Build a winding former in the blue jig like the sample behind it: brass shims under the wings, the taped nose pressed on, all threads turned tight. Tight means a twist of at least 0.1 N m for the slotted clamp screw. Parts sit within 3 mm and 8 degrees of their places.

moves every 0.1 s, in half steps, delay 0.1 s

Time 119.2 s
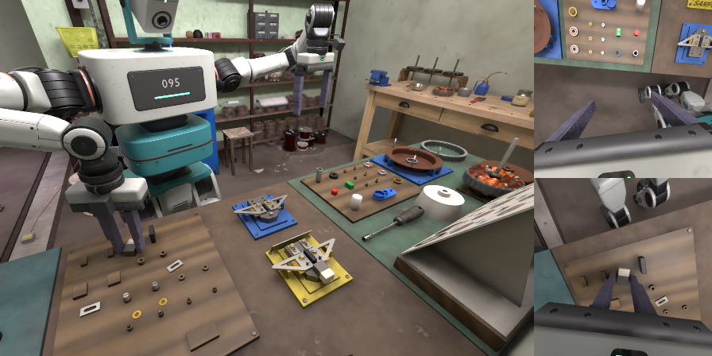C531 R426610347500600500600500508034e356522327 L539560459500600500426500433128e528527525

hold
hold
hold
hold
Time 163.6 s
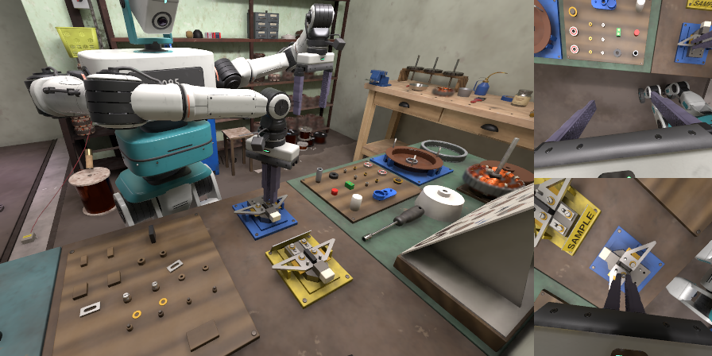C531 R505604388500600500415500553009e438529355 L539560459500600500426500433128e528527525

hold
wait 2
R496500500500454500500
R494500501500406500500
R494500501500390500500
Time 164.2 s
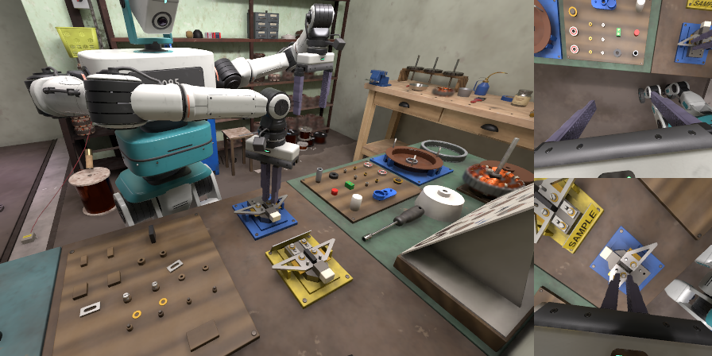C531 R505604388500600500409500540015e438529354 L539560459500600500426500433128e528527525

R494500501500390500500
R494500497498390500500
R494500495498390500500
R494500497500390502500
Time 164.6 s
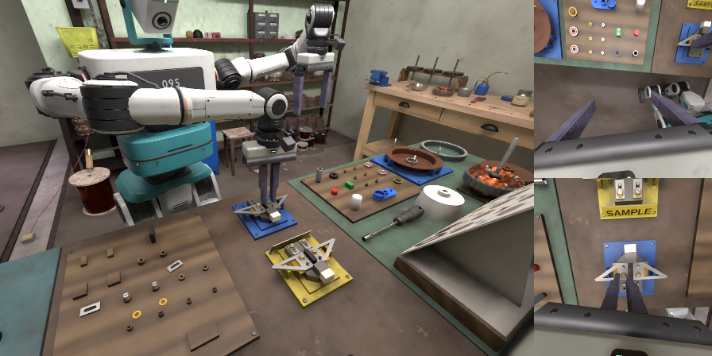C531 R503604388501600500409500459015e437531353 L539560459500600500426500433128e528527525

R496500496500390502500
R499500494500388500500
R499500494500396500484
R498500498500436500500
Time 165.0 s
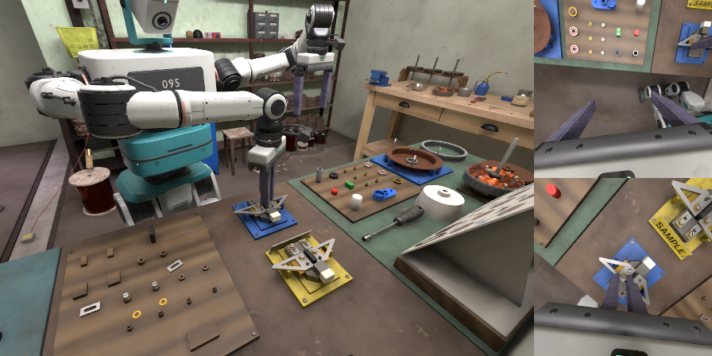C531 R503604387500600500469500405015e436532352 L539560459500600500426500433128e528527525

R500500500500478500500
hold
hold
hold
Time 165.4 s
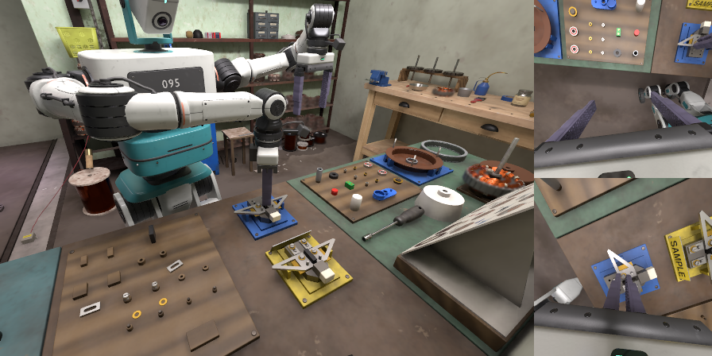C531 R503604386500600500497500400009e436533351 L539560459500600500426500433128e528527525

R500500502500508500500
R500500504500546500500
R501500506500588500500
R503500506500608500500
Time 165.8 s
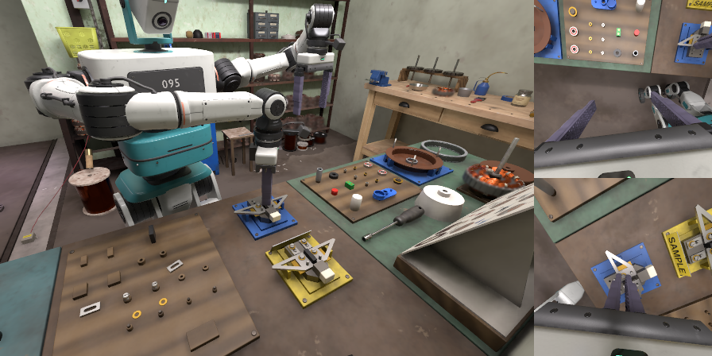C531 R503604387500600500483500402009e436532352 L539560459500600500426500433128e528527525

R503500506502610500500e502488504
R503500506502612498500
R506500505500612498500
R508500503500612500500
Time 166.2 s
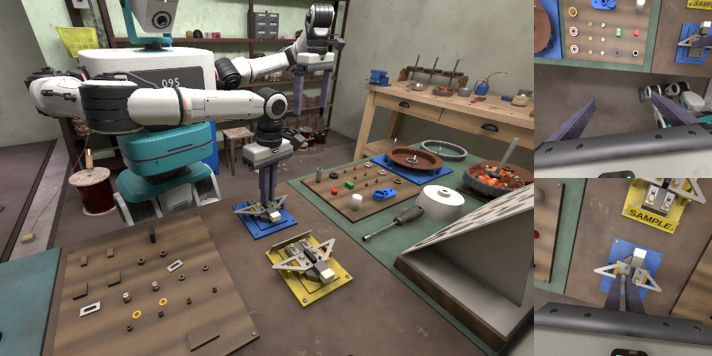C531 R503604388500600500416500446009e437530353 L539560459500600500426500433128e528527525

R508500501500612500500
R508500499500612498500
R506500499500604498500
R504500498500564498500
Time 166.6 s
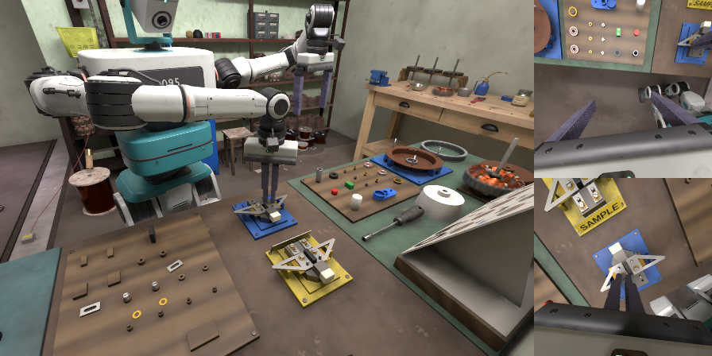C531 R504604388500600499403500526010e438529355 L539560459500600500426500433128e528527525

R502500498500524500500
hold
hold
hold
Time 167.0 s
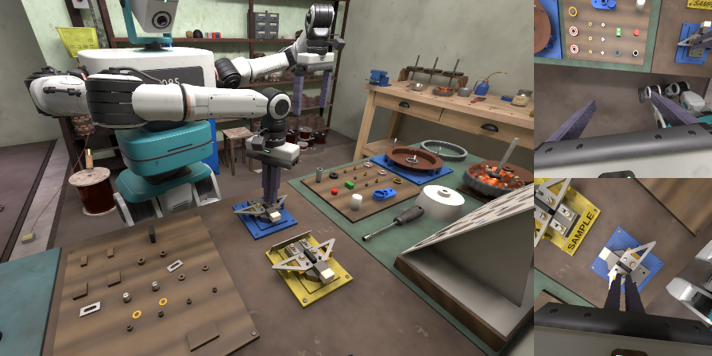C531 R505604388500600500415500553009e438529355 L539560459500600500426500433128e528527525

hold
hold
hold
hold
R500500498500500500510
R500500498500500500506
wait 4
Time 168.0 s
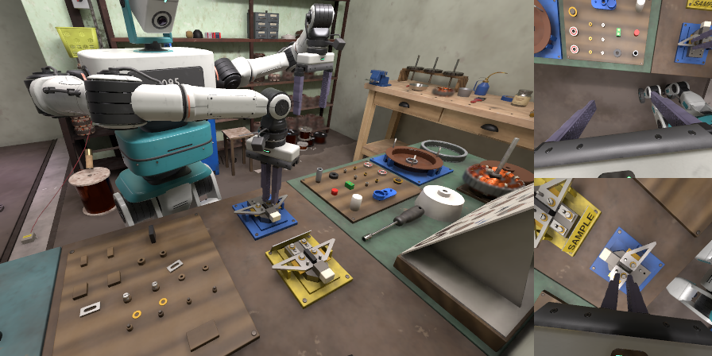C531 R505604388500600500415500553015e438529355 L539560459500600500426500433128e528527525

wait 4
R500500502
hold
hold
hold
R496500502500454500500
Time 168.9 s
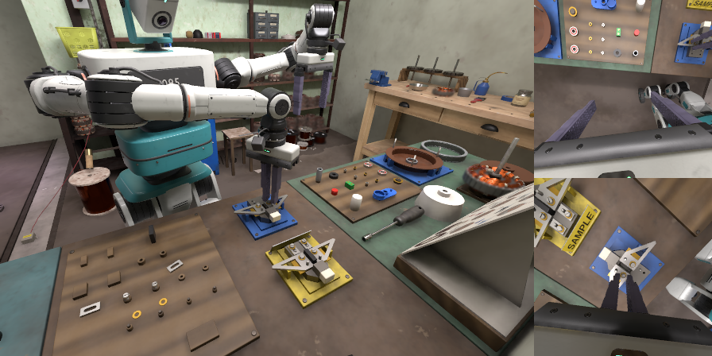C531 R505604388500600500415500553015e438529355 L539560459500600500426500433128e528527525

R494500501500406500500
R494500499500390500500
R494500499500390500500
R494500499500390500500
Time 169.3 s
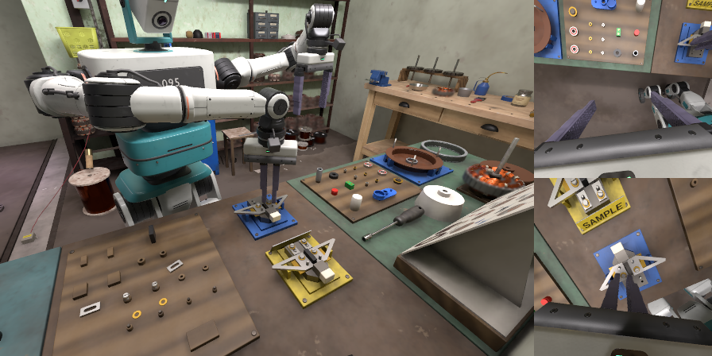C531 R504604388500600500400500500015e437530354 L539560459500600500426500433128e528527525

R494500497500390500500
R494500495500390500500
R496500496500388500500
R498500496498388500500
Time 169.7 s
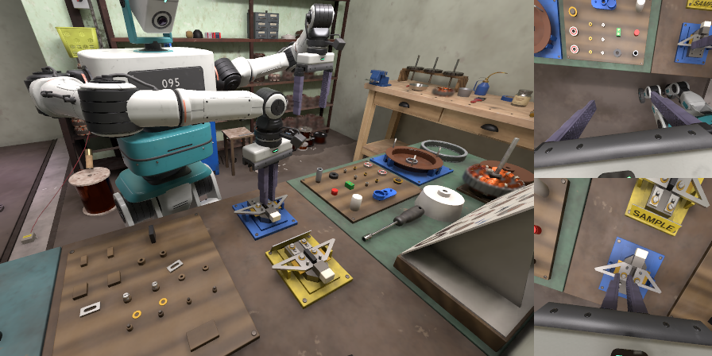C531 R503604388500600500433501426015e436531352 L539560459500600500426500433128e528527525

R499500494498398500484
R498500496500436502500
hold
hold
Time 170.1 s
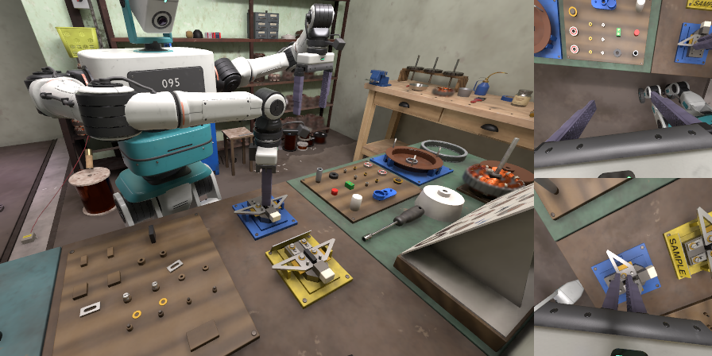C531 R502604386500600500496500400010e436533351 L539560459500600500426500433128e528527525

R500500502500508500500
R500500504500546500500
R501500506500588500500
R503500508500608500500
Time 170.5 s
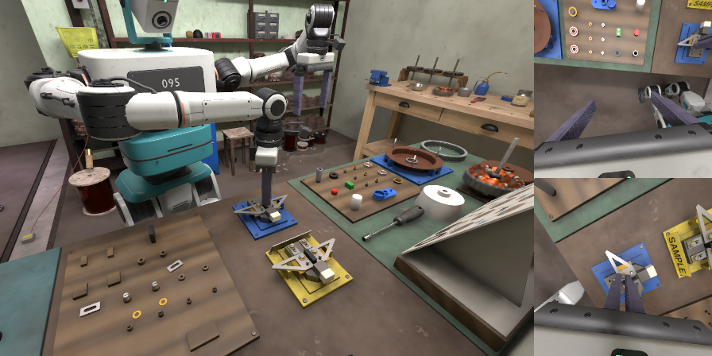C531 R502604387500600500483500401009e436532352 L539560459500600500426500433128e528527525

R503500506500612500500e503490506
R505500507502612498500
R506500505500610498500
R508500503500610498500
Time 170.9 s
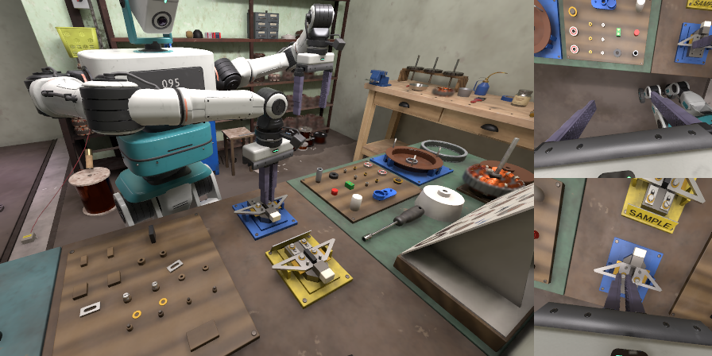C531 R503604388500600500416500446009e437531353 L539560459500600500426500433128e528527525

R508500501500612500500
R508500499502612500500
R506500499500604498500
R504500498500566498500
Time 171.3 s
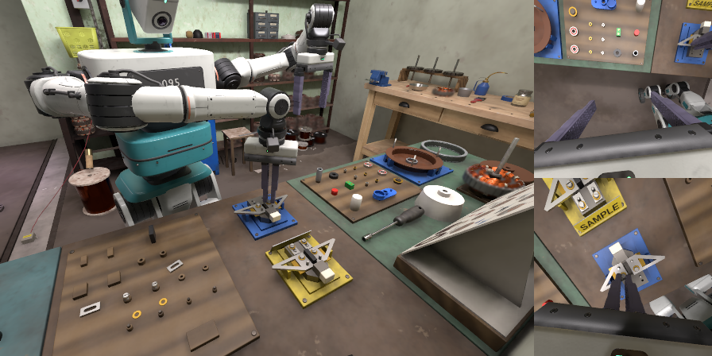C531 R504604388499600500403499525010e438530355 L539560459500600500426500433128e528527525

R500500498500524500500
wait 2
R500500500500500500510
R500500500500500500506
hold
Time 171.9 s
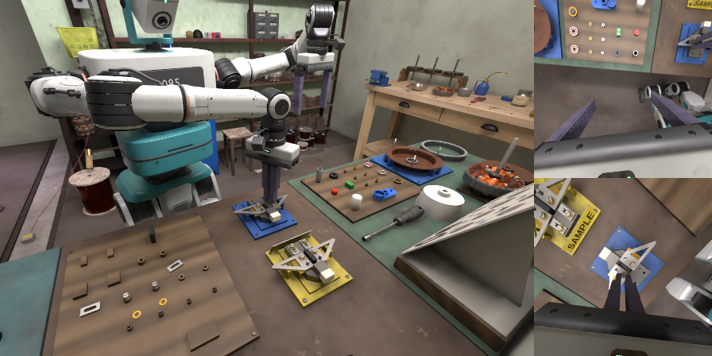C531 R505604388500600500415500552009e438529355 L539560459500600500426500433128e528527525

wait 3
R500500500
hold
hold
R498498500500462500500
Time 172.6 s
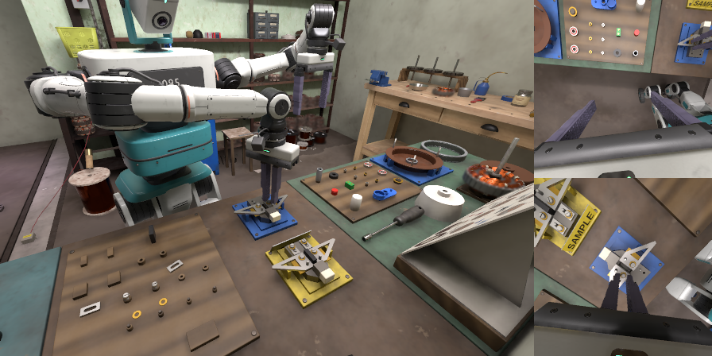C531 R505604388500600500415500552015e438529355 L539560459500600500426500433128e528527525

R496494502500430500500
R496490502500448500500
R498486500500478500503
R496486498500474500500
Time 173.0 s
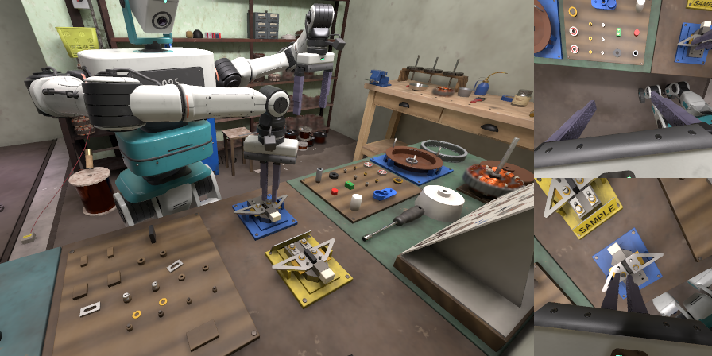C531 R504603388500600500402500520015e438529354 L539560459500600500426500433128e528527525

R490490495500454500500
R479494490500432500500
R471498485500414500500
R469502485500406500500
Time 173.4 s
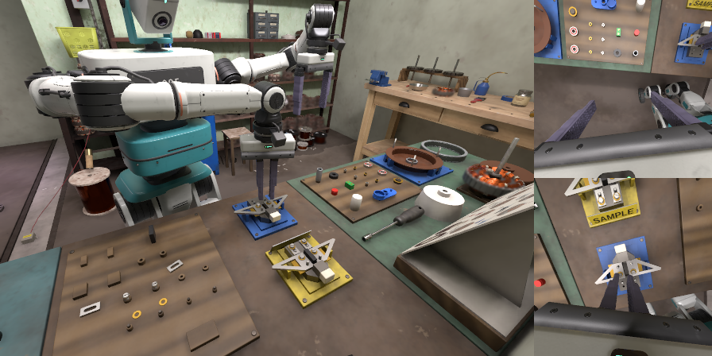C531 R501601387500600500402500479018e435529351 L539560459500600500426500433128e528527525

R471502485498406500500e480496478
R479504490498424502500
R489508493500446502500
R496512498500470502500
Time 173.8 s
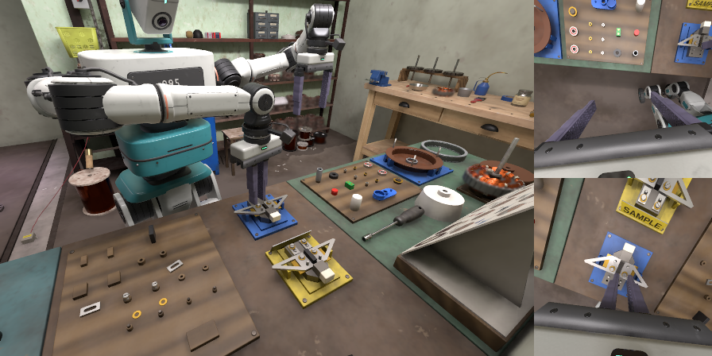C531 R496602384500600500433500426018e431529347 L539560459500600500426500433128e528527525

R498514500500490500500
R500512500
R500508500500502500490
R500504500
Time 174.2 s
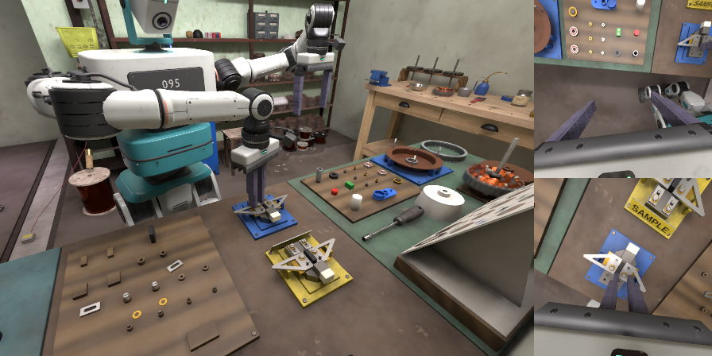C531 R496604384500600500439500421018e431530346 L539560459500600500426500433128e528527525

hold
hold
hold
hold
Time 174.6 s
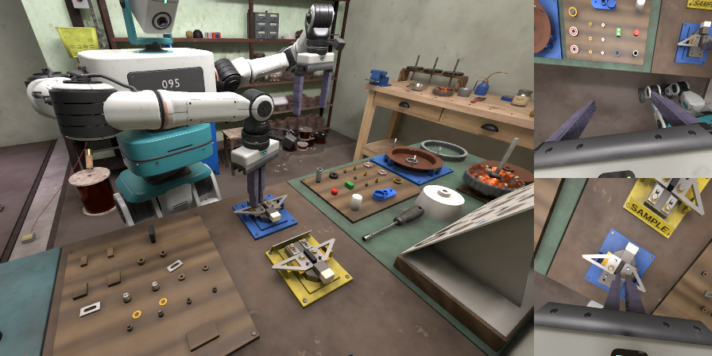C531 R495604383500600500439500421010e431530346 L539560459500600500426500433128e528527525

R502500502500506500500
R504500502500540500497
R506500505502576500500
R506500505500594498500
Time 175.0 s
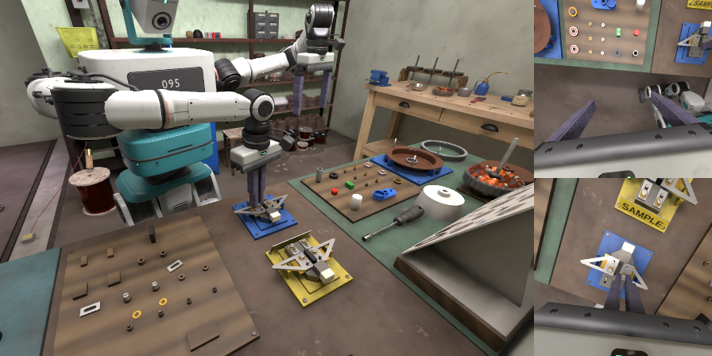C531 R496604384500600499424499435009e431530346 L539560459500600500426500433128e528527525

R506500503500596498500
R506500503500596500500
R506500501502598500500
R506500501500598498500
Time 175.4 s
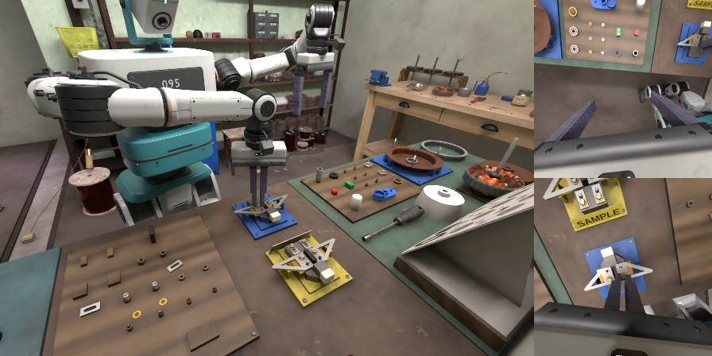C531 R497605384499600500400499503009e432529347 L539560459500600500426500433128e529527525

R504500498500590498500
R502500500500556500500
hold
hold
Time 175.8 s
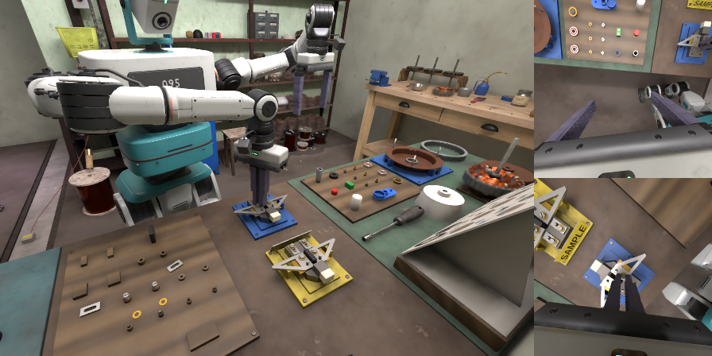C531 R498605384500600500415500553009e432529348 L539560459500600500426500433128e529527525

hold
R500500502500500500506
hold
hold
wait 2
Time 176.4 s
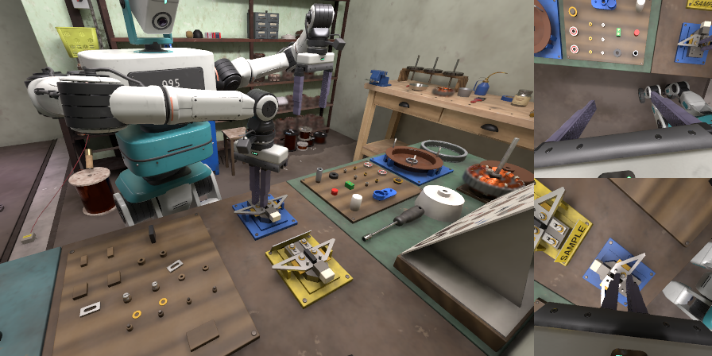C531 R498605384500600499415500553015e433528348 L539560459500600500426500433128e528527525

R500500498
R498500500500474500500
R496500500500430500500
R494500499500400500500
R494500499500390500500
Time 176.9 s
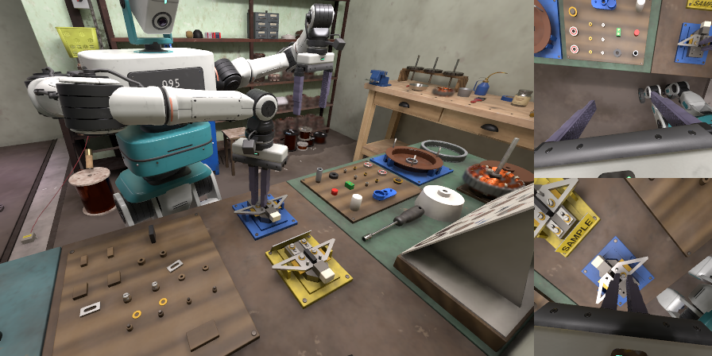C531 R497605384500600500405500530015e432529348 L539560459500600500426500433128e528527525

R494500499500390500500
R494500497500390500500
R494500495500390502500
R494500495500390502500e498500498
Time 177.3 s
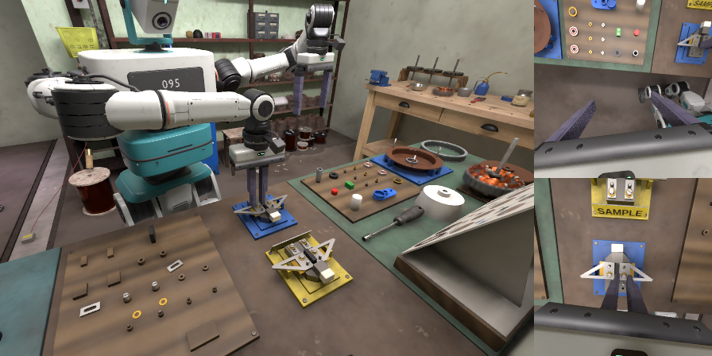C531 R496604384501600500413500450015e431531346 L539560459500600500426500433128e528527525

R496500496500390500500
R499500494500388500500
R498500496500414500493
R500500498500462500500
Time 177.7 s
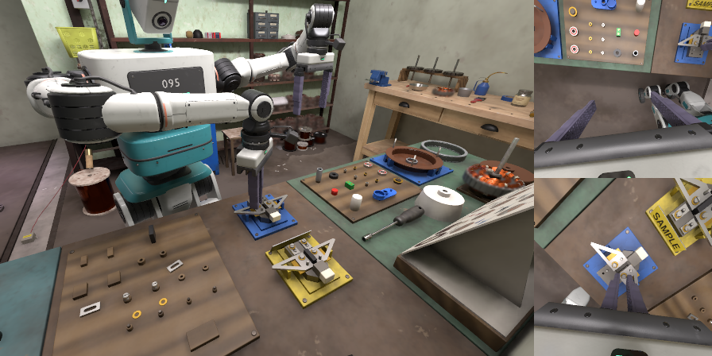C531 R495605383500600500479500402015e430532345 L539560459500600500426500433128e528527525

R500500502500518500500
R502500504500568500500
R501500506500598500500
R503500508500608500497
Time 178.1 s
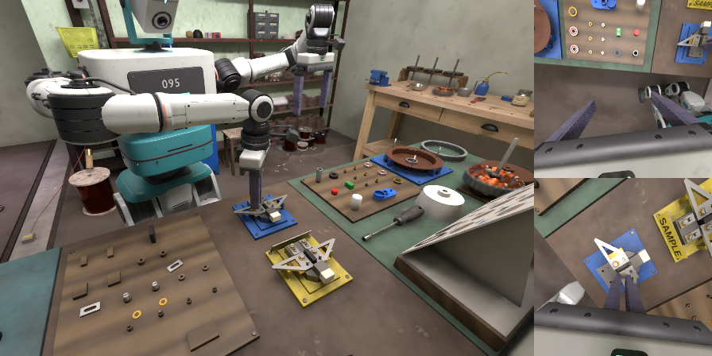C531 R495605383500600500472500404010e430532345 L539560459500600500426500433128e528527525

R505500507500610500500
R505500507500610500500
R506498505500610500500e503486506
R506498503500610498500
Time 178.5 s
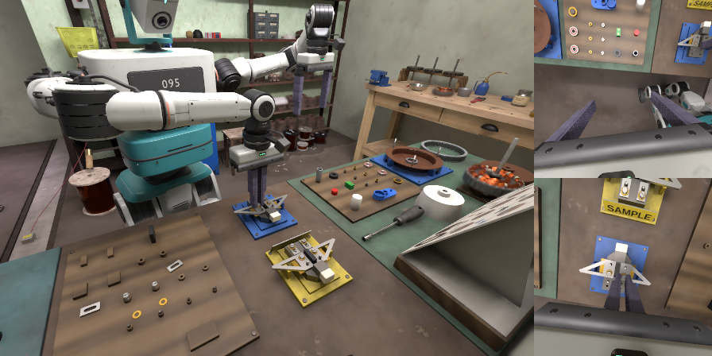C531 R496605384500600500411500455010e431531347 L539560459500600500426500433128e528527525

R506498503500610498500
R506498501500610500500
R504498500502584500506
R502498500500538498500
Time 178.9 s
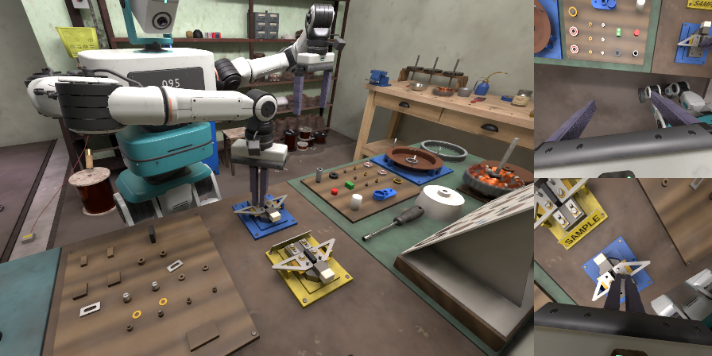C531 R497605384500600499407500536010e432528348 L539560459500600500426500433128e528527525

R500498502500484498500
R496500502500432500500
R494502499500402502500
R494500499500392500500
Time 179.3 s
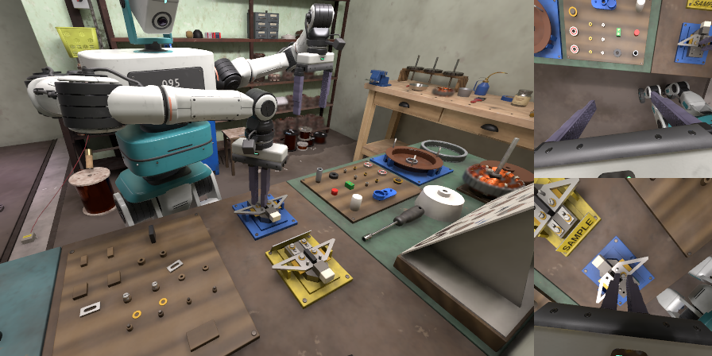C531 R497604384500600500405500530016e432529348 L539560459500600500426500433128e528527525

R494500499500390500500
R494500497500390500500
R494500495500390500500
R494500495500390500500
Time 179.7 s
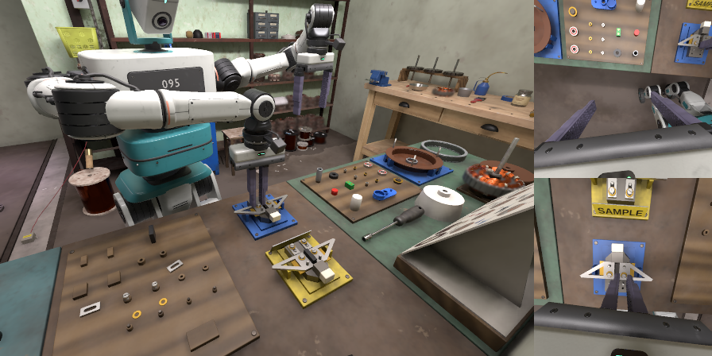C531 R496604384500600500413500450016e431531346 L539560459500600500426500433128e528527525

R496500496498390500500
R499500494498390500500
R498500496500414500493
hold
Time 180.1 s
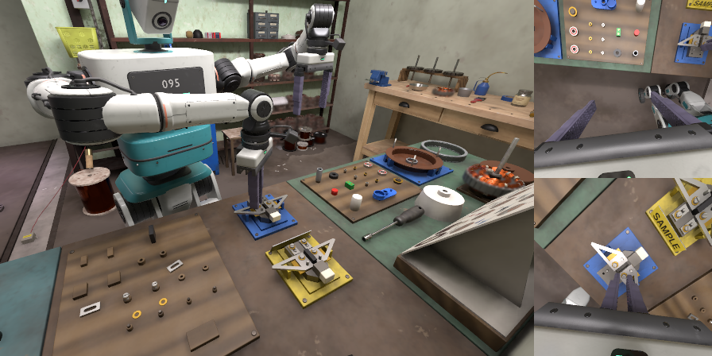C531 R495604383500600500479500402016e430532345 L539560459500600500426500433128e528527525

R500500500500518500500
R502500504500568502500e505490507
R503500506500596500500
R503500506500608500497
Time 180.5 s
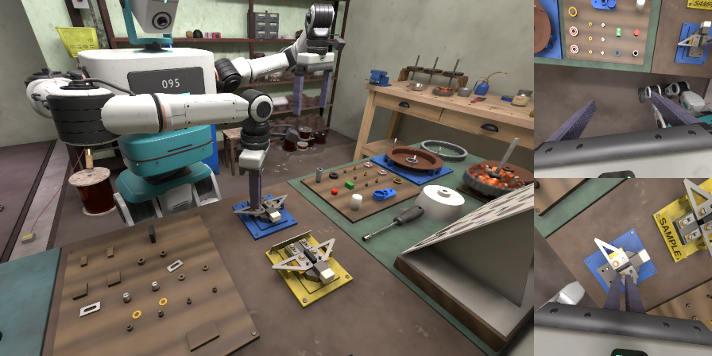C531 R495604383500600500472500404010e430532345 L539560459500600500426500433128e528527525

R505500507500610500500
R506500505500610500500
R506500505500610498500
R506500503500610498500
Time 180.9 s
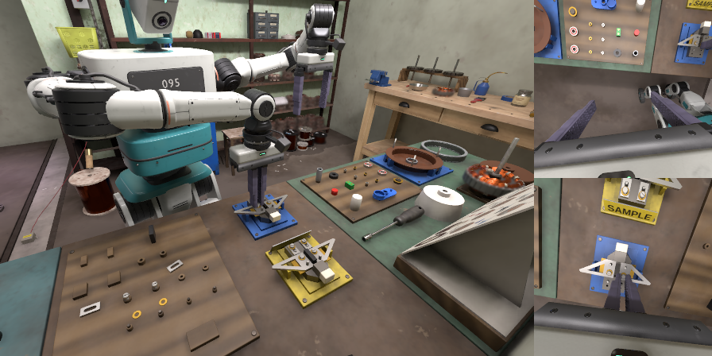C531 R496604384500600499411499455009e431530347 L539560459500600500426500433128e528527525

R506500503502610498500
R506500501502612500500
R504500500500586500500
R502500500500540500500
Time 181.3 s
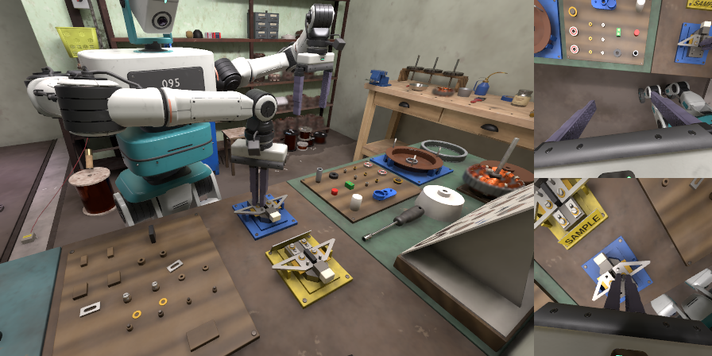C531 R497604384500600500407500536009e432529348 L539560459500600500426500433128e528527525

hold
hold
R500500502500500500506
hold
hold
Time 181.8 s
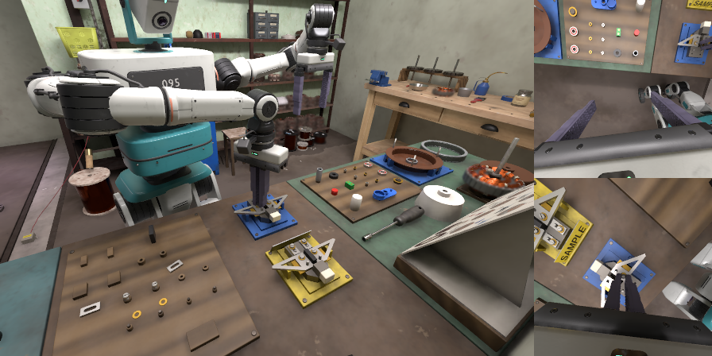C531 R498605384500600500415500553009e432529348 L539560459500600500426500433128e528527525

hold
hold
hold
R500500498500492500500
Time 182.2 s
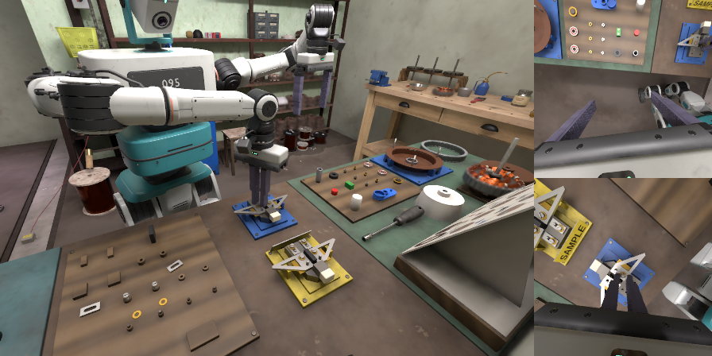C531 R498604384500600500415500552015e433529348 L539560459500600500426500433128e528527525

R498500500500454500500e496496498
R496500502500412500500
R494500501500394500500
R492500499500390500500
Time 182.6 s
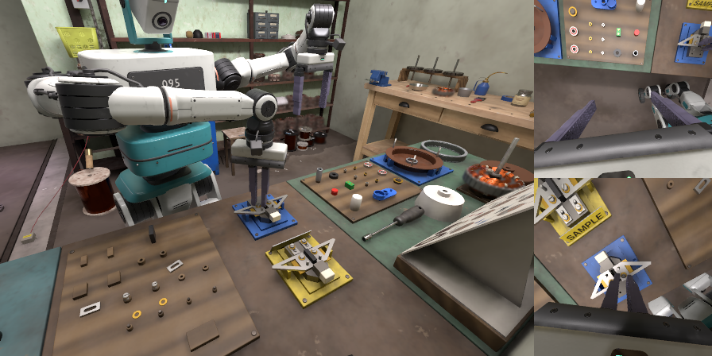C531 R497604384500600500401500511015e432529348 L539560459500600500426500433128e528527525

R494500497500388500500
R494500497500390500500
R494500495500390500500
R496500496500390500500
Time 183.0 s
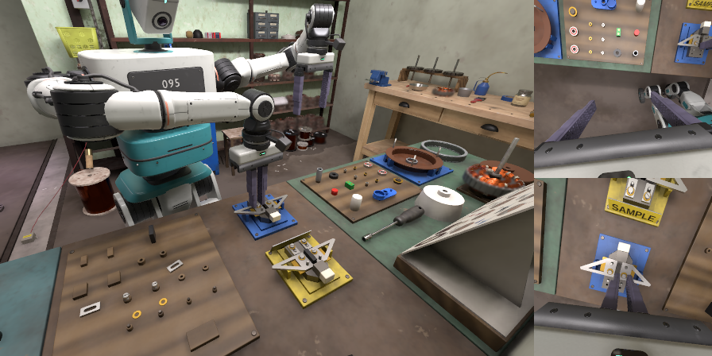C531 R496604384500600500425500433015e431531346 L539560459500600500426500433128e528527525

R497500494500390500500
R499500494498396500493
R500500498498438500500
R500500500500488502500
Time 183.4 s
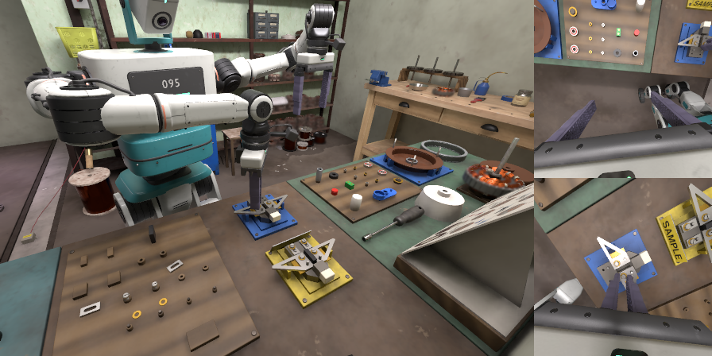C531 R495604383501600500493500400015e430532345 L539560459500600500426500433128e528527525

R502500504502544500500
R501500506500586500500
R503500508500604500497
R503500506500610500505e505488507
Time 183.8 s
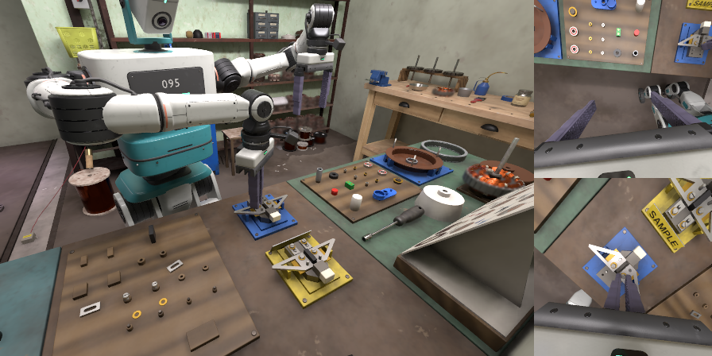C531 R495605383500600500454500411010e430532345 L539560459500600500426500433128e528527525

R505500507500610500500
R506500505500610498500
R506500505500610498500
R506500503502610498500
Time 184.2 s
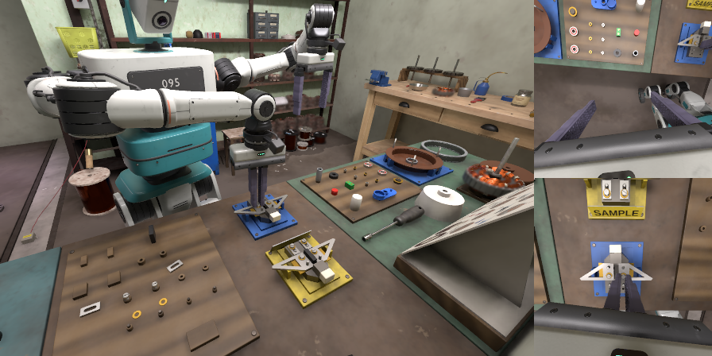C531 R496605384500600499403500474010e432530347 L539560459500600500426500433128e528527525

R506500503502612498500
R506500501502604500510
R504500500500562500506
R502498498500512500500
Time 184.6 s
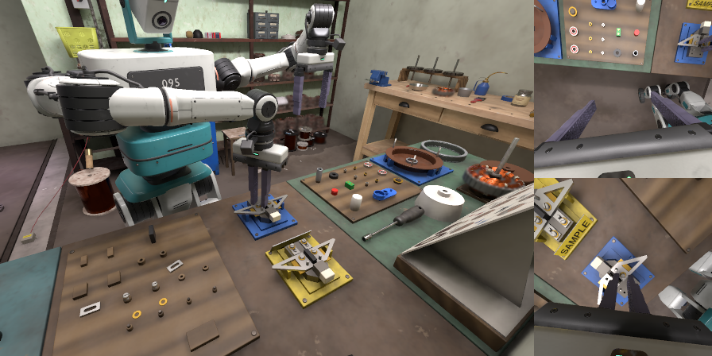C531 R498605384500600500413500549020e432529348 L539560459500600500426500433128e528527525

R498500500500456500500
R494500499500414500500
R494500499500394500500
R494500499500390500500
